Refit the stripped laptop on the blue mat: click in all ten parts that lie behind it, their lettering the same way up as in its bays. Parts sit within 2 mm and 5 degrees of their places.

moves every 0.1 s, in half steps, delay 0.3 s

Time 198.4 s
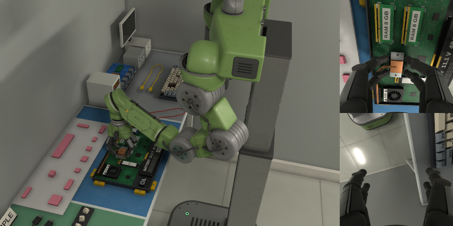C538 R560758681500600500413500549126t518426647i518574647m482574647r482426647e552713606 L456769529501600503598500480034t518525647i518475646m482475647r482525647e518720485

L525494491496506502500
L525500489
L519504492498504500500
L513510495
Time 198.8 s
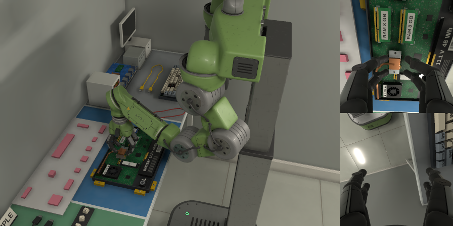C538 R560758681500600500413500549126t518426647i518574647m482574647r482426647e552713606 L458765529500600502598500478034t518525647i518475646m482475647r482525647e520719484

L506520497
L500528496
L502540496i500499501
L505544494
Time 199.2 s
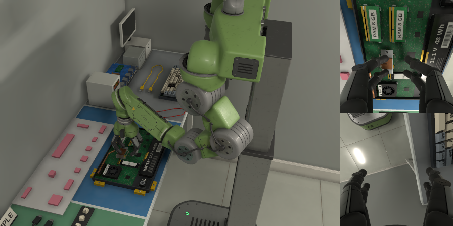C538 R560758681500600500413500549126t518426647i518574647m482574647r482426647e552713606 L462766527500600500597500475034t518525647i518475646m482475647r482525647e523719482

Li500496503m500496503
L509530493i500495504m500495504
L509514493i500494505m500494505
L509500495i500494505m500494505
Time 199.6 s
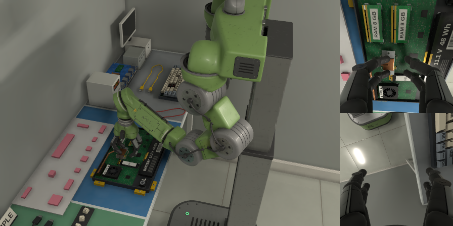C538 R560758681500600500413500549126t518426647i518574647m482574647r482426647e552713606 L461768528497600502597504475030t518525647i518479644m482479643r482525647e523720482

L505492494i500494504m500495504
L500492496m500496502
L500494498i500498500m500498500
Li500502498m500502498
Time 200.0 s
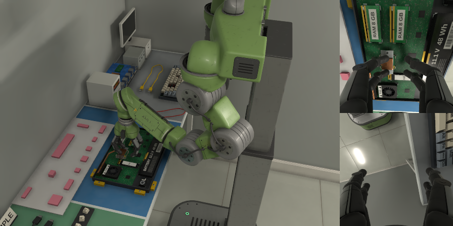C538 R560758681500600500413500549126t518426647i518574647m482574647r482426647e552713606 L462767527498600501597502475033t518525647i518475647m482475647r482525647e523719482

Li500503498m500503498
hold
L502488502t500505500i500496499m500496499r500505500
L505470513t500511500i500490499m500490500r500510500e491496507
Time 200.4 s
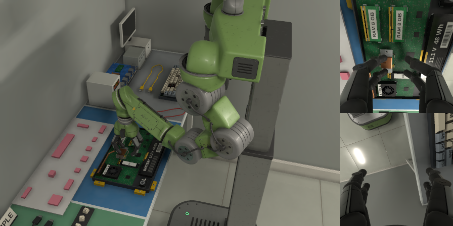C538 R560758681500600500413500549126t518426647i518574647m482574647r482426647e552713606 L462766527500600500597500475036t518525647i518473648m482473648r482525647e523718482

L510462533t500515500i500485500m500485500r500515500e484498514
L516468558t500514500i500486500m500486500r500514500e479494524
L521478577e474494533
L524486587t500504500e473494541
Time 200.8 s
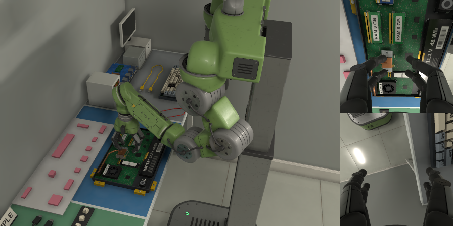C538 R560758681500600500413500549126t518426647i518574647m482574647r482426647e552713606 L463762530500600500597500475047t518532647i518469647m482469647r482531647e522717483

L526488591
L526488591
L526488591
L526488591
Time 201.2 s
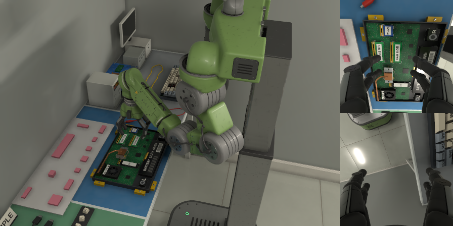C538 R560758681500600500413500549126t518426647i518574647m482574647r482426647e552713606 L467757547500600500597500475069t518543647i518457647m482458647r482542647e516716490

L526490590
L525490585
L520490575
L517492560
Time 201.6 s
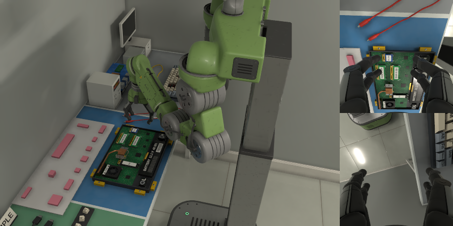C538 R560758681500600500413500549126t518426647i518574647m482574647r482426647e552713606 L473755568500600499597500475070t518543647i518457647m482457647r482543647e512712502

L512494540
L506496517502500502500
hold
hold
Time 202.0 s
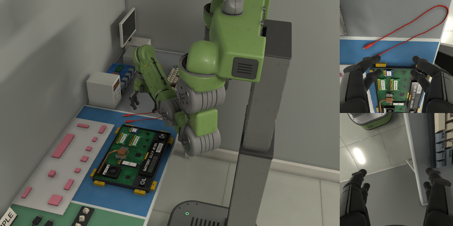C538 R560758681500600500413500549126t518426647i518574647m482574647r482426647e552713606 L477753584500600500597499475070t518543647i518457647m482457647r482543647e509707515

hold
hold
hold
hold
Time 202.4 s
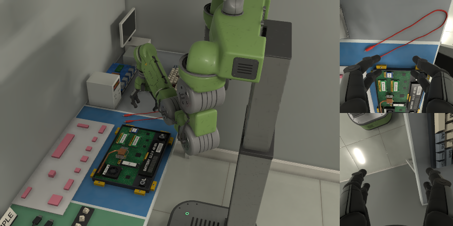C538 R560758681500600500413500549126t518426647i518574647m482574647r482426647e552713606 L478753585499600500597501475070t518543647i518457647m482457647r482543647e509707516

hold
hold
hold
hold
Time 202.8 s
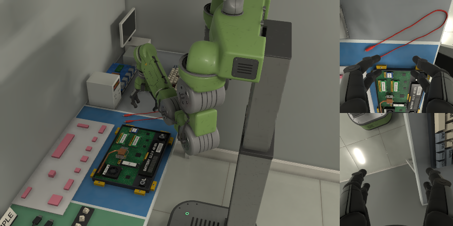C538 R560758681500600500413500549126t518426647i518574647m482574647r482426647e552713606 L478753585499600500597501475070t518543647i518457647m482457647r482543647e509707516

hold
hold
hold
hold
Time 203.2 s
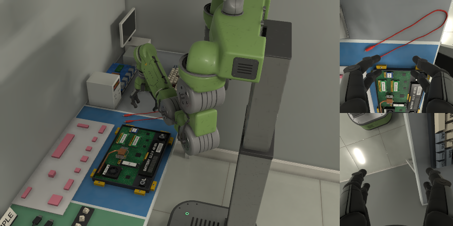C538 R560758681500600500413500549126t518426647i518574647m482574647r482426647e552713606 L478753585499600500597501475070t518543647i518457647m482457647r482543647e509707516

done
